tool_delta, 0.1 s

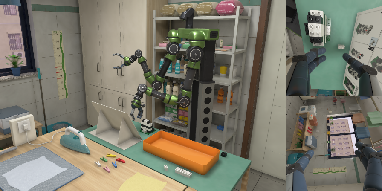R -268 325 2189, -100 0 0, 0 -100 0, 106, tips 0 -63 146, 12 61 147, -12 61 147. L -54 711 1739, 2 100 0, -67 1 -74, 42, tips 0 31 145, 12 -29 147, -12 -28 147. Base. Camera 840, 0 29 96, 100 0 0

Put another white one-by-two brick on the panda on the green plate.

R500500500500500500499t500500500i500500500m500500500 L493531552499499526504t500501500i500498500m500497500 B500500500
